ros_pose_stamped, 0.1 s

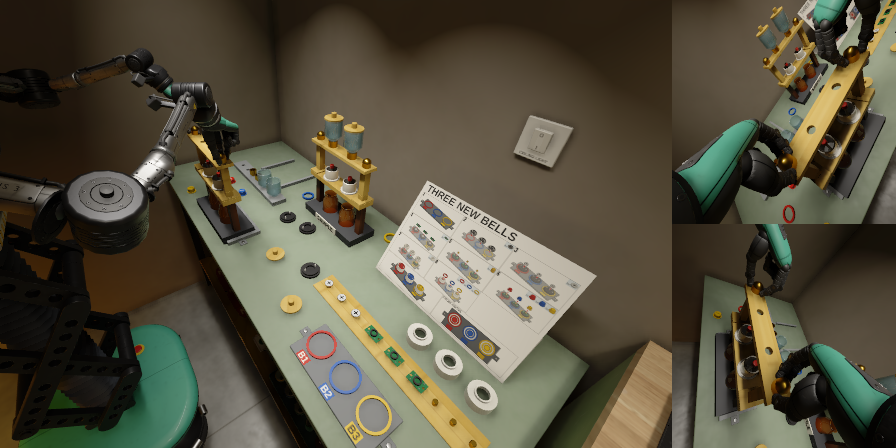R 519 -6 1049, 0 -1 -100, 63 77 0, 20, tips 15 29 124, 24 64 126, 6 63 126, -10 40 63, -21 39 57. L 516 225 1051, 0 2 -100, -89 46 1, 19, tips 16 -30 124, 24 -63 126, 6 -65 125, -10 -40 63, -21 -39 56. Base. Camera 305 -808 1443, 48 61 -62, 80 -59 4
right_pose: {position: {x: 0.5185, y: -0.0064, z: 1.0492}, orientation: {x: 0.336, y: 0.942, z: -0.003, w: 0.003}}
right_gripper: {position: 0.0195}
right_thumb: {thumb_x: 0.0147, thumb_y: 0.0288, thumb_z: 0.1243}
right_index: {index_x: 0.0237, index_y: 0.0636, index_z: 0.1255}
right_middle: {middle_x: 0.0059, middle_y: 0.0630, middle_z: 0.1256}
right_ring: {ring_x: -0.0098, ring_y: 0.0399, ring_z: 0.0632}
right_little: {little_x: -0.0209, little_y: 0.0394, little_z: 0.0568}
left_pose: {position: {x: 0.5158, y: 0.2247, z: 1.0510}, orientation: {x: -0.520, y: 0.854, z: 0.009, w: 0.004}}
left_gripper: {position: 0.0187}
left_thumb: {thumb_x: 0.0160, thumb_y: -0.0303, thumb_z: 0.1243}
left_index: {index_x: 0.0240, index_y: -0.0634, index_z: 0.1256}
left_middle: {middle_x: 0.0058, middle_y: -0.0646, middle_z: 0.1251}
left_ring: {ring_x: -0.0096, ring_y: -0.0398, ring_z: 0.0629}
left_little: {little_x: -0.0208, little_y: -0.0393, little_z: 0.0563}
base: {forward: 0.0000, left: 0.0000, turn_left: 0.000}

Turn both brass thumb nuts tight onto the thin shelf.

right_pose: {position: {x: 0.5210, y: -0.0067, z: 1.0502}, orientation: {x: 0.558, y: 0.830, z: 0.000, w: 0.001}}
right_gripper: {position: 0.0043}
right_thumb: {thumb_x: 0.0156, thumb_y: 0.0387, thumb_z: 0.1213}
right_index: {index_x: 0.0229, index_y: 0.0580, index_z: 0.1236}
right_middle: {middle_x: 0.0060, middle_y: 0.0574, middle_z: 0.1235}
right_ring: {ring_x: -0.0099, ring_y: 0.0402, ring_z: 0.0609}
right_little: {little_x: -0.0207, little_y: 0.0400, little_z: 0.0547}
left_pose: {position: {x: 0.5175, y: 0.2249, z: 1.0506}, orientation: {x: -0.297, y: 0.955, z: 0.005, w: 0.003}}
left_gripper: {position: 0.0035}
left_thumb: {thumb_x: 0.0162, thumb_y: -0.0403, thumb_z: 0.1216}
left_index: {index_x: 0.0230, index_y: -0.0569, index_z: 0.1238}
left_middle: {middle_x: 0.0058, middle_y: -0.0592, middle_z: 0.1234}
left_ring: {ring_x: -0.0096, ring_y: -0.0398, ring_z: 0.0606}
left_little: {little_x: -0.0204, little_y: -0.0396, little_z: 0.0541}
base: {forward: -0.0002, left: -0.0001, turn_left: 0.000}
